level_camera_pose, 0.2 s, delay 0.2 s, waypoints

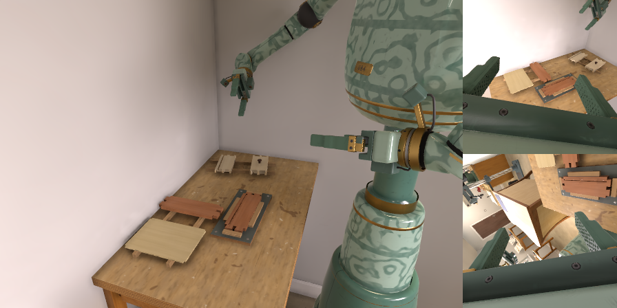R 17 290 1062, -18 54 -82, 26 83 49, 96. L 192 219 530, -67 18 72, 74 26 63, 110. Base. Camera 1477, -1 42 91, 100 2 0
R504572515482554418526583549096 L548555382433518572574526563110 B500500500

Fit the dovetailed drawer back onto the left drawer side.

R502571518484559421541577549096 B500500501
